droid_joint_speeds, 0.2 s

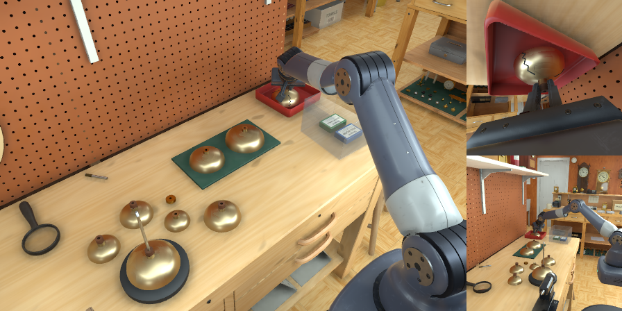R joints 21 66 40 -25 39 38, 756 -333 54, 46 -46 -76, 71 70 0, 17. Torso joints 411. Base. Camera 29 487 715, 58 -46 -67, -63 -77 -2

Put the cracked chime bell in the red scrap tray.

[0.00, 0.01, -0.01, 0.00, 0.00, 0.00, 0.71, 0.000, 0.000, 0.000, 0.00]
